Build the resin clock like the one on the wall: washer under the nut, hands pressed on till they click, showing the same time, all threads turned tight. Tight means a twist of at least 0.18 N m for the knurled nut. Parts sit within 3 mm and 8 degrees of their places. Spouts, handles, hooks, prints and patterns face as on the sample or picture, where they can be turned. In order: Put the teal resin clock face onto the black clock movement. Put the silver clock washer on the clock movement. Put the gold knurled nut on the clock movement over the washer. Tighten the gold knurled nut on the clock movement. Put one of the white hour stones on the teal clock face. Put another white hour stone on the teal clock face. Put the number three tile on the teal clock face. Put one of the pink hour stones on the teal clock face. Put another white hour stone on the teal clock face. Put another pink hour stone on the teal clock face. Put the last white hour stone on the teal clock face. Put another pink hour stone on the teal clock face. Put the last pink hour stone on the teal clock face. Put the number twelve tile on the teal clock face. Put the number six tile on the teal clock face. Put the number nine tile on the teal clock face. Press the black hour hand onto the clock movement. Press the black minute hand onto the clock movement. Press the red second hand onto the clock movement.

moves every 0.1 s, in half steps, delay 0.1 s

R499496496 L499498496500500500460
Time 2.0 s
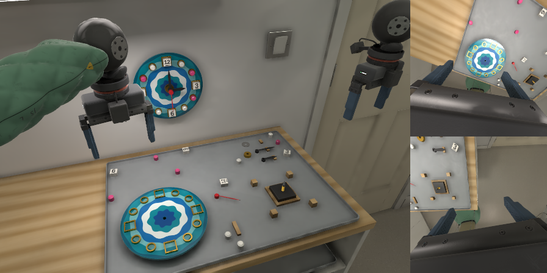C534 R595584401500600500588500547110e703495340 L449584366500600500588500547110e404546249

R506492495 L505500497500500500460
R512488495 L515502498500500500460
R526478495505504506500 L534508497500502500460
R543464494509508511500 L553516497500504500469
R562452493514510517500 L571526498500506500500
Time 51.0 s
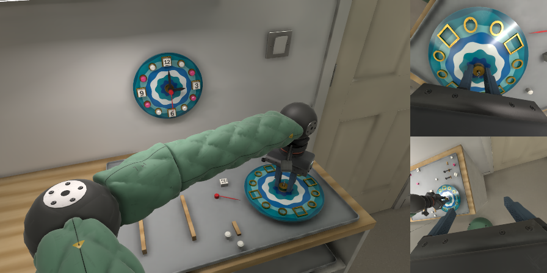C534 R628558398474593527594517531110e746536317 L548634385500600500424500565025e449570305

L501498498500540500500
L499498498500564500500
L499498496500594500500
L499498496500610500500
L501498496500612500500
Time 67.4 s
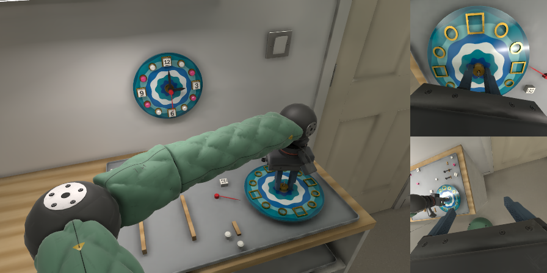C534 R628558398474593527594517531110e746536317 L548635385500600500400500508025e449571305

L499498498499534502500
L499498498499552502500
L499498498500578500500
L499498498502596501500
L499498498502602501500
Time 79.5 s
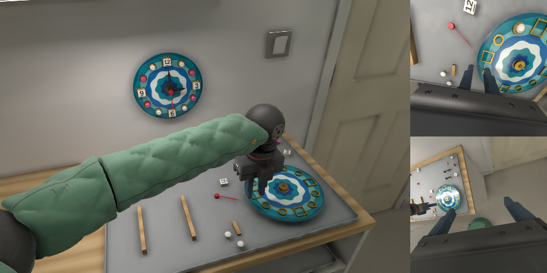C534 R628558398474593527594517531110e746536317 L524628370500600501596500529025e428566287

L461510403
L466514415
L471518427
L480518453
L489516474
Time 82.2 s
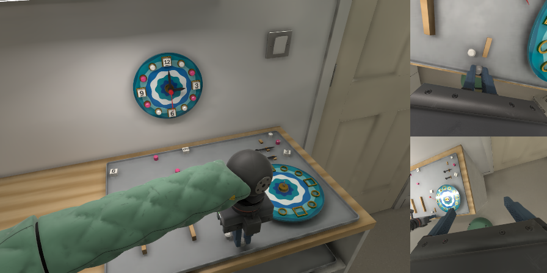C534 R628558398474593527594517531110e746536317 L515636344500600500596500529015e413571269

L578464541
L589474546
L594482548e577494587
L596486549e582496584
L598490549e585502581
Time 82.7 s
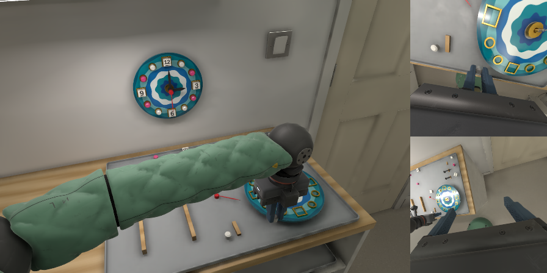C534 R628558398474593527594517531110e746536317 L537629357500600499596500529015e428567287

L597496547e587508575
L589498545
L578502539
L551506525
L528508512
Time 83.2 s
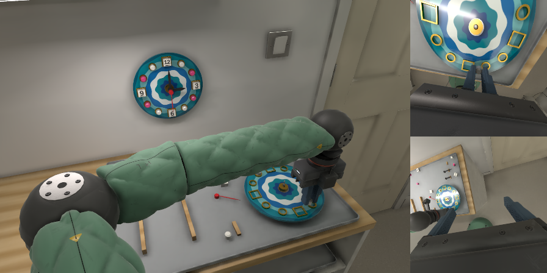C534 R629558398474593527594517531110e746535317 L562630369500600499596500529015e452567307

L510504503
hold
hold
hold
L499498498
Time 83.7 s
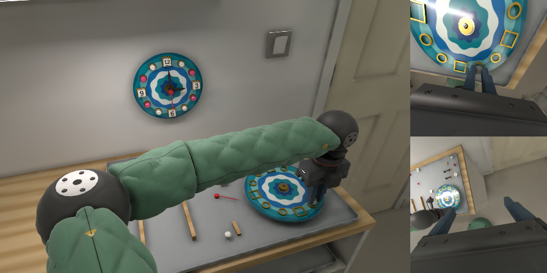C534 R628558398474593527594517531110e746535317 L563631370500600500596500529015e453568308

L499502498
L499506498
L499508498
L499508498
L499506498
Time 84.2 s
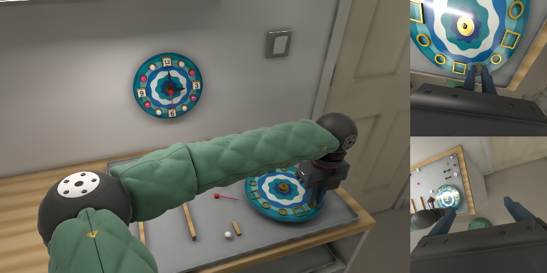C534 R628558398474593527594517531110e746535317 L563633370500600500596500529015e453569308

hold
hold
L499498496500500500510
hold
hold
hold
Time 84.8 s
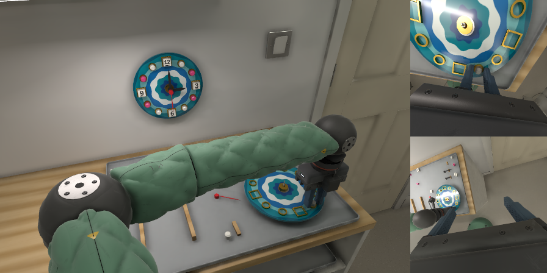C534 R628558398474593527594517531110e746535317 L563634370500600500596500529025e453570308

hold
L501496498
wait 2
L499486498
L498474501
L498468520500504500500
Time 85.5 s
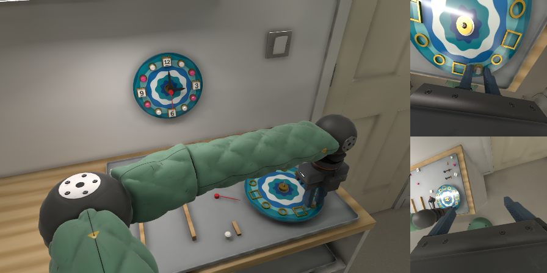C534 R628558398474593527594517531110e746535317 L563632370500600500596500529025e453568308

L499468546500508500507
L500478573501516498500
L500490594501526498500
L498496601502532501500
L498498601502534501500
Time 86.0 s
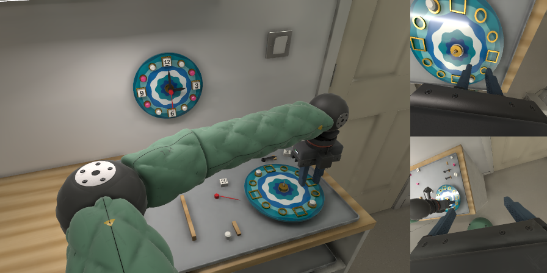C534 R628558398474593527594517531110e746535317 L563627388501600499599499514032e463567313

L498500599502534501500
L498502601502534501500
L498506601502532501500
L496510599502532501500
L498514587502526501500
